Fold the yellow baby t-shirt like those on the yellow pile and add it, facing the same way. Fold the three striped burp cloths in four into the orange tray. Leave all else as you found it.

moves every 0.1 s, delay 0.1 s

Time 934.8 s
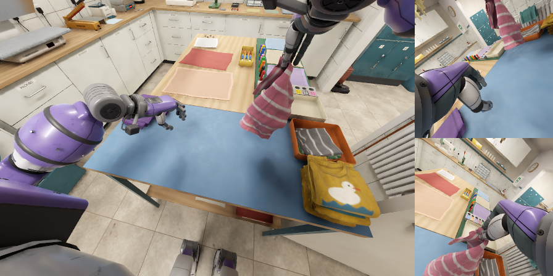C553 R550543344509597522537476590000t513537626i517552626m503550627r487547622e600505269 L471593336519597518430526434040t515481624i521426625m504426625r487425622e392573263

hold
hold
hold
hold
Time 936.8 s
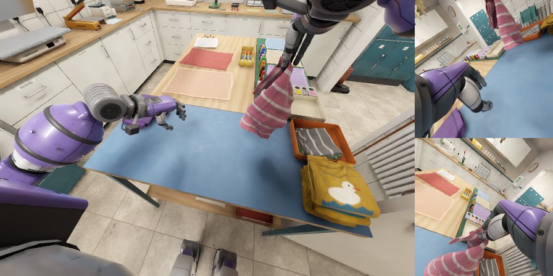C553 R550543344509597522537476590000t513537626i517552626m503550627r487547622e600505269 L471593336519597518430526434040t515481624i521426625m504426625r487425622e392573263

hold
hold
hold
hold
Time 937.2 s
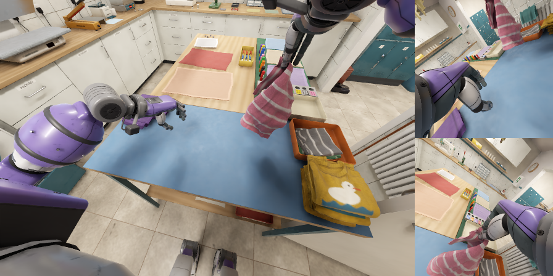C553 R550543344509597522537476590000t513537626i517552626m503550627r487547622e600505269 L471593336519597518430526434040t515481624i521426625m504426625r487425622e392573263

R500501500500493500500 L496498500
R501502500500486500500e513503487 L492497500500501500500
R501502500500483500500 L490496500
R501502500500483500500 L490496500
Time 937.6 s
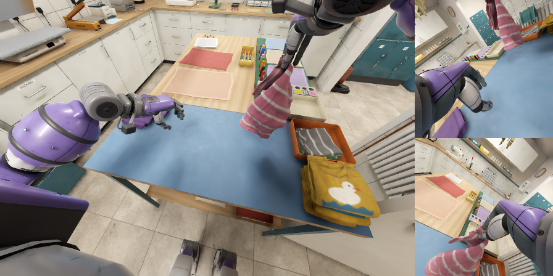C553 R550544345506597523522476595000t513537626i517552626m503550627r487547622e604506266 L468592336519597518429526435040t515481624i521426625m504426625r487425622e390571262

R501503500499483500500 L490497500
R501503500499483500500 L490496501500501500500
R501503500500484501500 L490496500
R501504500500484501500 L490496500
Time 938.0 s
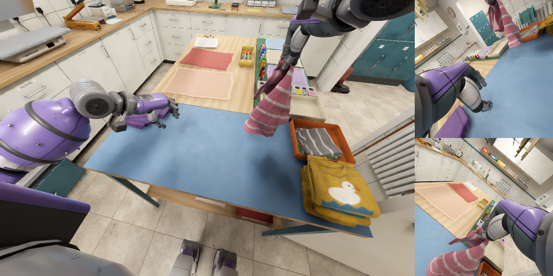C553 R550545344501597523500477597000t513537626i517552626m503550627r487547622e608509262 L465591336520597517428526435040t515481624i521426625m504426625r487425622e387568261

R501505500500485500500 L490496500
R500504500500485500500 L490496501500501500500
R500505500499485500500 L489496500
R500505500499486500500e504504495 L490496500
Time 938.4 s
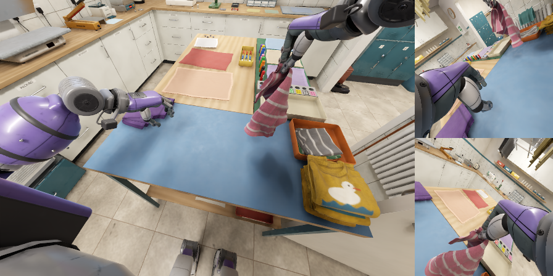C553 R550547344495597522478477595000t513537626i517552626m503550627r487547622e611513258 L460589336520596517428526436040t515481624i521426625m504426625r487425622e385565259

R501505500500486500500e504502494 L490497500
R501506500500485500500 L490497500
R501507501499484500500 L490496500500501500500
R500507501499484500500 L490496500
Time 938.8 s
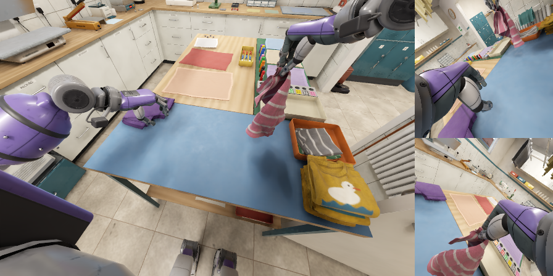C553 R550550345490598520456478587000t513537626i517552626m503550627r487547622e613515257 L456587336520596517428526436040t515481624i521426625m504426625r487425622e383562256

R500507501500484500500 L490496501
R500508500500483500500 L490497500
R500508500500484500500 L490496500500501500500
R499509501500485500500 L490496500
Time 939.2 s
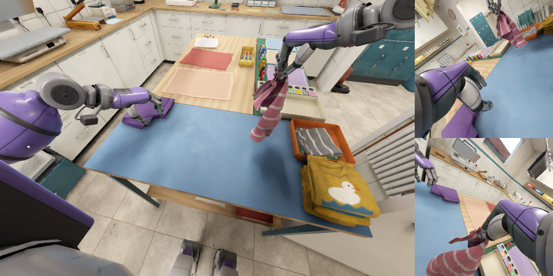C553 R550552345486598517439478576000t514537626i517552626m503550627r487547622e613519257 L452586336520596517427526437040t515481624i521426625m504426625r487425622e382561255

R499510501500486499500 L490496500
R499510501500488499500 L490497500
R499509500500491500500 L490497500500501501500
R498510500499493500500 L491496500
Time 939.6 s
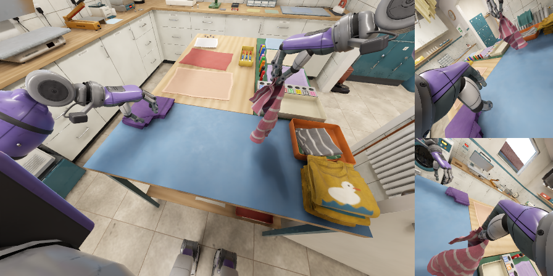C553 R549557345483598514425479562000t514537626i517552626m503550627r487547622e612524261 L447584336520596517426526438040t515481624i521426625m504426625r487425622e381560253

R498510500 L494497501
R497511501500498499500
R496511502
R493512502500501500500e498500503
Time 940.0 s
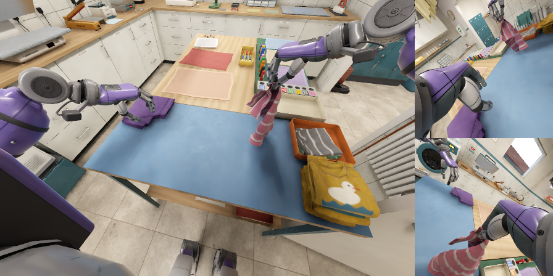C553 R548561345484598513422479559000t514537626i517552626m503550627r487547622e611526262 L445583336520597517426526438040t515481624i521426625m504426625r487425622e381560252

R491513503500502500500
R488513504500502500500
R487513504500502500500
R487513504500503500500
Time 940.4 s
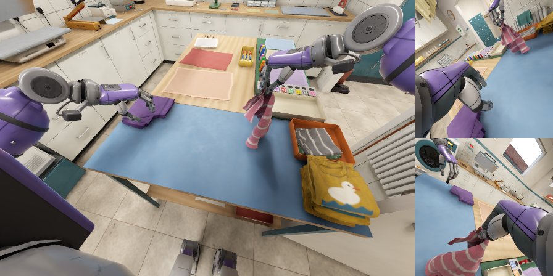C553 R543567347484598513424480561000t514537626i517552626m503550627r487547622e609527265 L446583336520597517426526438040t515481624i521426625m504426625r487425622e381560252

R487513504500503500500
R486513504500503500500
R487512504501504500500
R488511504501504500500
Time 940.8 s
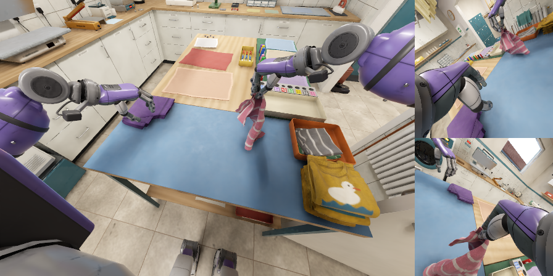C553 R538573348485598514427480565000t514537626i517552626m503550627r487547622e607528268 L446583336520597517426526438040t515481624i521426625m504426625r487425622e381560252

R489510504500504500500
R490510503500505500500
R489510503501505501500
R490510503501506500500e495496506
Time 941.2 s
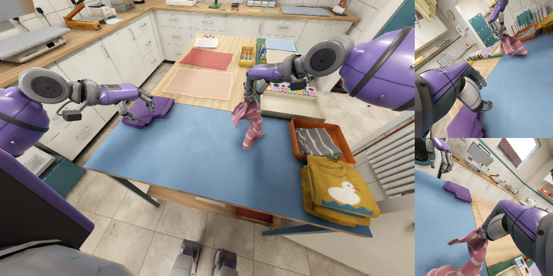C553 R533577350485598515431479570000t514537626i517552626m503550627r487547622e605528270 L446583336520597517426526438040t515481624i521426625m504426625r487425622e381560252

R490510503500507500500e494495507
R490509504500508500500e493497507
R489510503500509500500e493500507
R489509503500509500500e493502507
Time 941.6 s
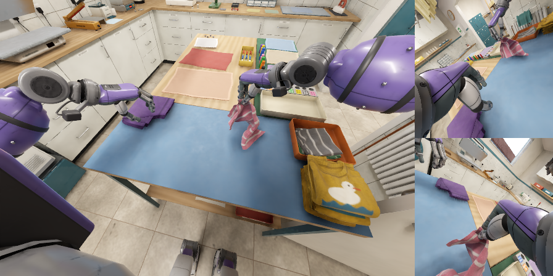C553 R529581351487598517440479577000t514537626i517552626m503550627r487547622e602527273 L446583336520597517426526438040t515481624i521426625m504426625r487425622e381560252

R490510503500510501500e493506507
R490508503501511501500
R489509503501511500500
R489508504501512500500
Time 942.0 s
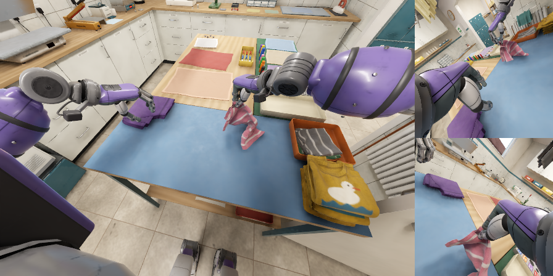C553 R525585353489598519451478584000t514537626i517552626m503550627r487547622e600529275 L446584336520597517426526438040t515481624i521426625m504426625r487425622e381560253

R490508504501512500500
R490508503501513500500
R489508503501514500500
R489507503501514501500
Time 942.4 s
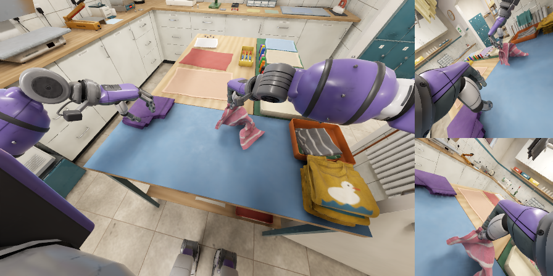C553 R520588354493597522467477592000t514537626i517552626m503550627r487547622e595535279 L446584336520597517426526438040t515481624i521426625m504426625r487425622e381560252

R490507503501514500500
R491506503501514500500e483507511
R494503502501508500500
hold
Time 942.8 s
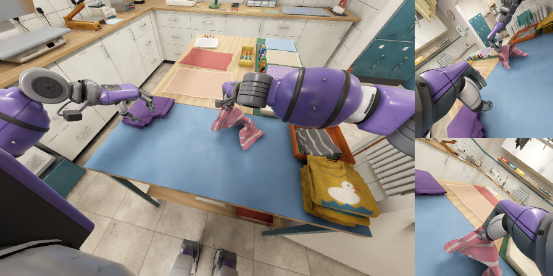C553 R516591356497597524486475596000t514537626i517552626m503550627r487547622e588540284 L446584336520597517426526438040t515481624i521426625m504426625r487425622e381560252

hold
R500501500500500500500
hold
hold
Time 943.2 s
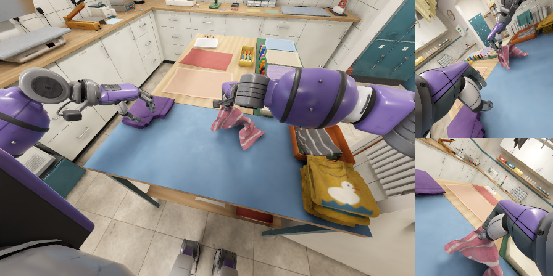C553 R516591356497597524487475596000t514537626i517552626m503550627r487547622e588540284 L446584336520597517426526438040t515481624i521426625m504426625r487425622e381560252

hold
hold
hold
hold
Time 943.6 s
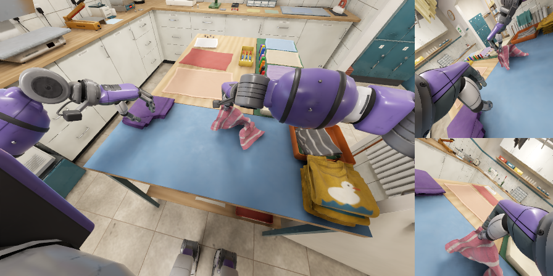C553 R516591356497597524487475596000t514537626i517552626m503550627r487547622e588540284 L446584336520597517426526438040t515481624i521426625m504426625r487425622e381560252

R493497501500503500500
R485494503500506500500
R480493503501506500500
R481494503501506500500
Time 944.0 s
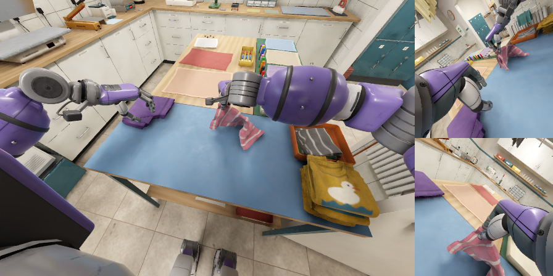C553 R512589356498597525492475597000t514537626i517552626m503550627r487547622e584540286 L446584336520597517426526438040t515481624i521426625m504426625r487425622e381560252

R482495503501506500500
R483496503501506500500e479498510
R483498502502506500500e480498509
R483499502502505500500
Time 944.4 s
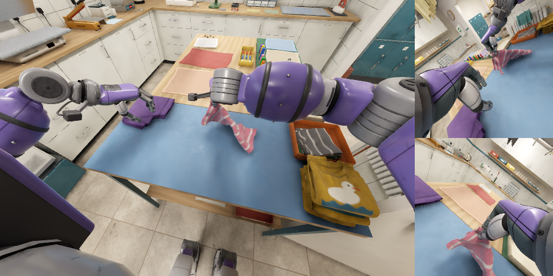C553 R504587358500596527501473596000t514537626i517552626m503550627r487547622e573540291 L446583336520597517426526438040t515481624i521426625m504426625r487425622e381560252

R483499501502505500500
R483500501502505500500
R483503500502505499500
R483504499502505499500
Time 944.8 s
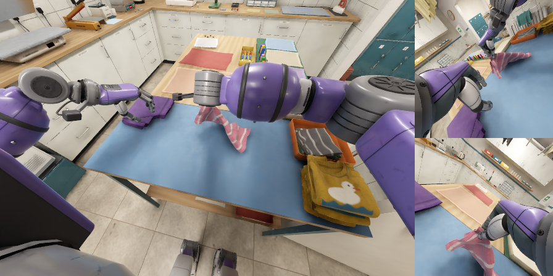C553 R497588358503596529508471595000t514537626i517552626m503550627r487547622e565541294 L446583336520597517426526438040t515481624i521426625m504426625r487425622e381560252

R483504498503504500500
R484504497503504500500
R486506496502504500500
R487506496502503499500
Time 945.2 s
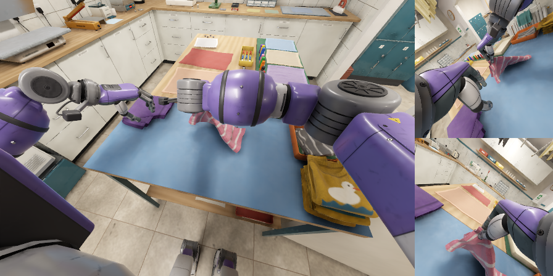C553 R491589357504595532513467594000t514537626i517552626m503550627r487547622e558543295 L446583336520597517426526438040t515481624i521426625m504426625r487425622e381560252

R489507494503502499500
R490507492503502500500
R491509490503502500500e490517497
R491510489503502499500e491523495
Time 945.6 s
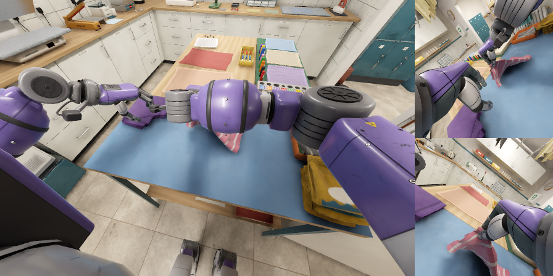C553 R486592354506593536517463592000t514537626i517552626m503550627r487547622e552548294 L446583336520597517426526438040t515481624i521426625m504426625r487425622e381560252

R490512487503502499500e490526493
R491512487503502499500e491524492
R492512486503501500500e492524491
R493513486503501500500e493524490
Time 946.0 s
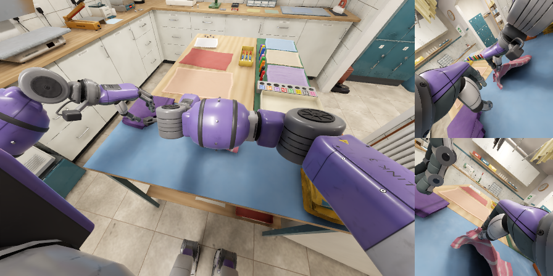C553 R482598348508591540518459589000t514537626i517552626m503550627r487547622e548559291 L446583336520597517426526438040t515481624i521426625m504426625r487425622e381560252

R494513487503501499500e493524490
R495512489e494521490
R497508493501500500500e497513493
R499502498501500500500
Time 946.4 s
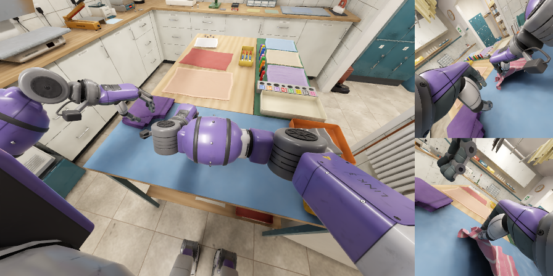C553 R480602344509590542519457588000t514537626i517552626m503550627r487547622e546566288 L446583336520597517426526438040t515481624i521426625m504426625r487425622e381560252

hold
hold
R498501494
R497503488
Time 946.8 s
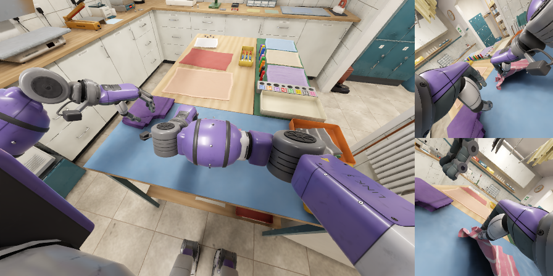C553 R480602343509590543519456588000t514537626i517552626m503550627r487547622e546568287 L446584336520597517426526438040t515481624i521426625m504426625r487425622e381560252

R496504485e498511494 L500500499
R497504486e497515491
R497505487e497513492
R497505488
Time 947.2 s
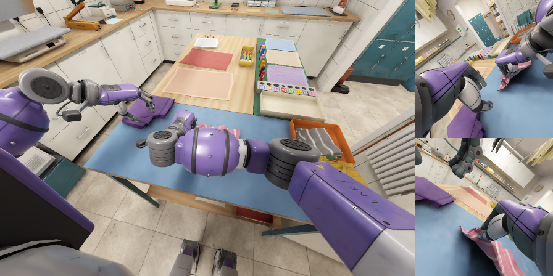C553 R478604337509590543519456588000t514537626i517552626m503550627r487547622e545573284 L446583336520597517426526438040t515481624i521426625m504426625r487425622e381560252

R497507488
R497507489e497510493
R497507490e497513491
R498507490e497512491
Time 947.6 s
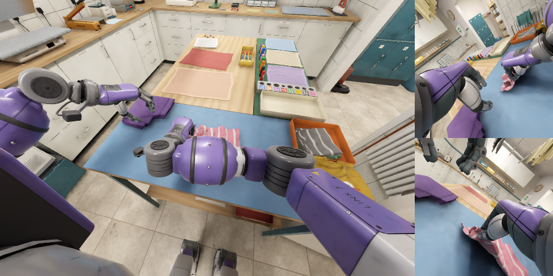C553 R477607332509590543519456588000t514537626i517552626m503550627r487547622e544577281 L445583336520597517426526438040t515481624i521426625m504426625r487425622e381560252

R498508491e498511491
R498510491e498512490
R498511492e497512490
R498511493e497511490
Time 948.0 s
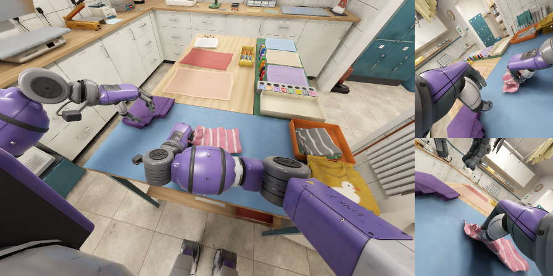C553 R476611329509590543519456588000t514537626i517552626m503550627r487547622e543582277 L445583336520597517426526438040t515481624i521426625m504426625r487425622e381560252

R498510494e498510490
R499510494e498510490
R499510496e498509491
R499511497e499509491
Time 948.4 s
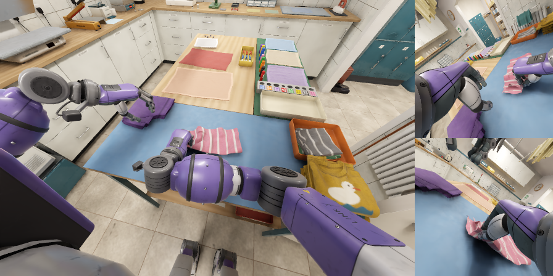C553 R476615326509590543519456588000t514537626i517552626m503550627r487547622e542585274 L446583336520597517426526438040t515481624i521426625m504426625r487425622e381560252

R499510498
R500509498
R500506499
hold
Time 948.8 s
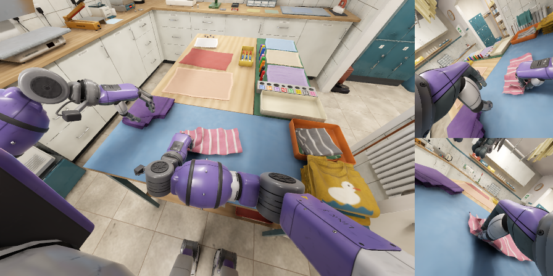C553 R476619326509590543519456588000t514537626i517552626m503550627r487547622e541588271 L446583336520597517426526438040t515481624i521426625m504426625r487425622e381560252

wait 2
Rt504526490i503486494m501493495r500501500
Rt502512495i503496498m501502498r500508501
Rt501497498i502509499m501513500r500517502
Rt500491499i501511500m501516501r500513500
